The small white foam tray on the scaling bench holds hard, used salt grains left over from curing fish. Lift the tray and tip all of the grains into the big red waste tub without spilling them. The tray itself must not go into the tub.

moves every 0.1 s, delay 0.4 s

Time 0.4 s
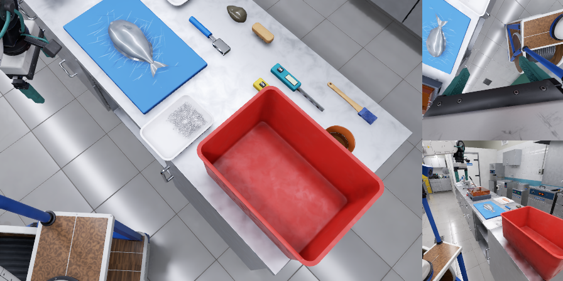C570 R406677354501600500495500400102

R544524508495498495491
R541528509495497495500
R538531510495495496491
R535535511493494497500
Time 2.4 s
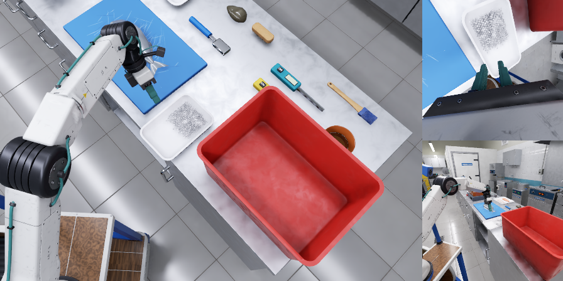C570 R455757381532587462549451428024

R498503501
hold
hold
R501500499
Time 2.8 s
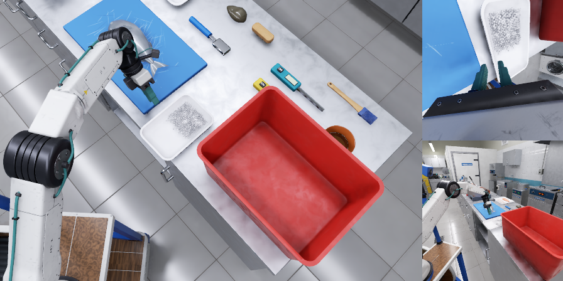C570 R452767385537584460557445439024

R504504496
R506508493
R508512491
R509514491500499500500
R509514491
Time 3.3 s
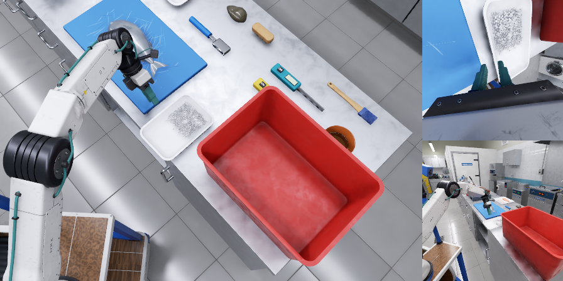C570 R452767385537584461558446439024

R507513492
R506512494
R505510496
R503506497
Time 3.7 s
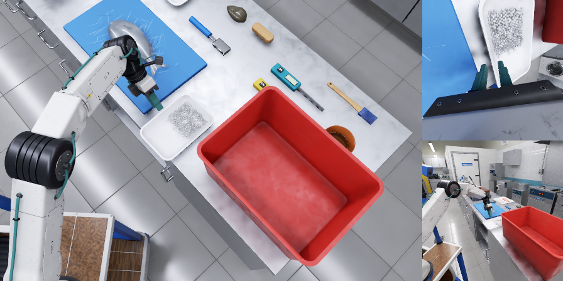C570 R456773381538584461558446440024

hold
hold
R499500500500500500476
hold
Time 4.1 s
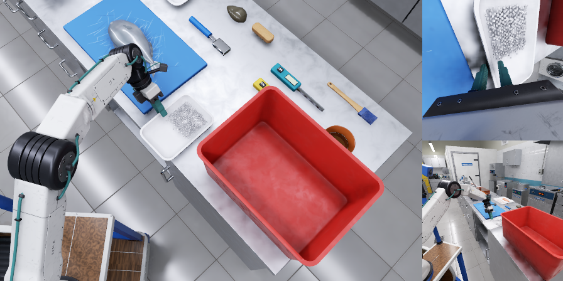C570 R458778378538584461558446440024

hold
hold
hold
hold
hold
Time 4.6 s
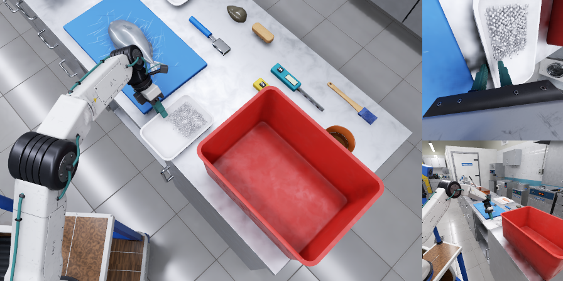C570 R458778378538584461558446440019

hold
R500493500
R500486500
R500478500
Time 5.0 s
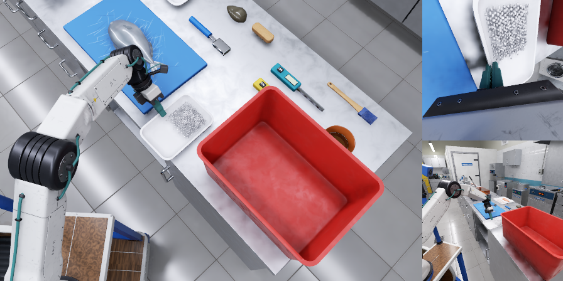C570 R458778378538584461558446440002

R500470500
R500461500
R500455500
R501451500
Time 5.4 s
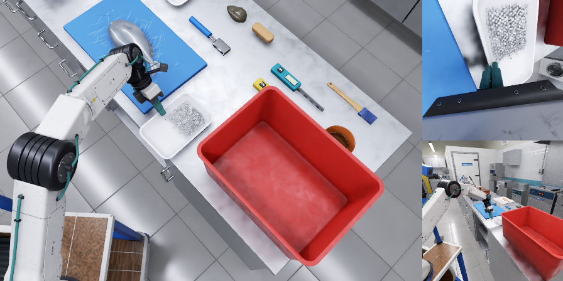C570 R458776378538584461558446440002

R501449500
R502448499500502499500
R502448499
R504449498499502500500
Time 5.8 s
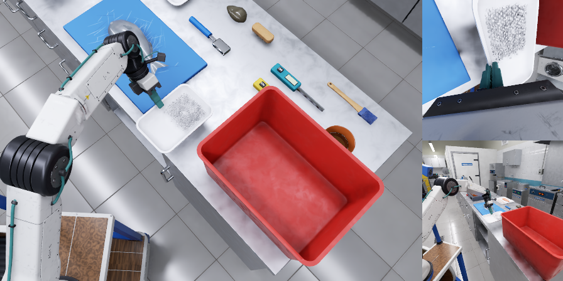C570 R458759378538584461559446440002

R508452496499502500500
R518468490
R526484484500501500500
R523495486
